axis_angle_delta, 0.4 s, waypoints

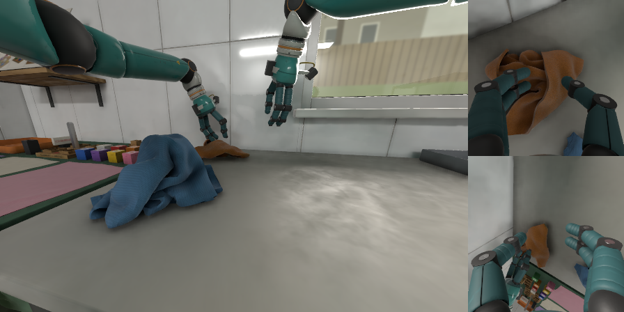R 665 40 931, 36 22 -91, -85 -33 -42, 59, tips 0 -39 146, 12 37 147, -12 38 147. L 731 231 855, 22 -38 -90, -47 -85 24, 47, tips 0 32 145, 12 -31 147, -12 -31 146. Base. Head 15 15. Camera 182 24 932, 93 25 -26, 26 -97 0

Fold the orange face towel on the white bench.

right position: 0.0 0.0 0.0; gripper: 5.9; thumb: 0.0 0.1 0.0; index: 0.0 0.0 0.0; middle: 0.0 0.0 0.0
left position: -0.9 -1.6 -0.8; rotation: 0.97 -0.18 -0.17 8.8; gripper: 4.8; thumb: 0.0 0.0 0.0; index: 0.0 0.0 0.0; middle: 0.0 0.0 0.0
base: 0.0 0.0 0.0
head: 0.1 0.1
